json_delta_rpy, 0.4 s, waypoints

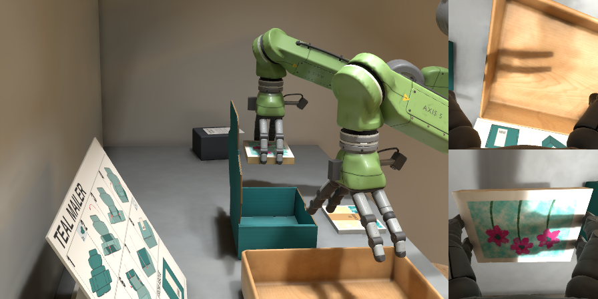R 506 -286 116, 1 -1 -100, 5 100 -1, 126, tips 19 -81 142, 18 81 142, -18 81 142, -18 -82 141. L 458 256 118, 0 0 -100, -27 96 0, 126, tips 18 102 127, 18 -101 129, -18 -103 129, -18 102 129. Base. Camera 767 1185 517, -10 -96 -26, -99 10 2

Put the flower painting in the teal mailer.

{"right": {"position": {"x": 12.3, "y": 100.8, "z": -0.8}, "rotation": {"roll": 0.5, "pitch": 0.6, "yaw": 0.3}, "thumb": {"thumb_x": 0.0, "thumb_y": 19.0, "thumb_z": 6.0}, "index": {"index_x": 0.0, "index_y": -30.8, "index_z": 8.7}, "middle": {"middle_x": 0.0, "middle_y": -27.0, "middle_z": 8.0}, "ring": {"ring_x": 0.0, "ring_y": 31.0, "ring_z": 8.0}}, "left": {"position": {"x": 0.3, "y": 0.1, "z": -0.2}, "rotation": {"roll": 0.0, "pitch": -0.1, "yaw": 0.0}, "thumb": {"thumb_x": 0.0, "thumb_y": 0.1, "thumb_z": -0.1}, "index": {"index_x": 0.0, "index_y": -1.7, "index_z": -0.4}, "middle": {"middle_x": 0.0, "middle_y": 0.1, "middle_z": 0.1}, "ring": {"ring_x": 0.0, "ring_y": 0.2, "ring_z": 0.0}}, "base": {"forward": 0.1, "left": 0.0, "turn_left": 0.0}}
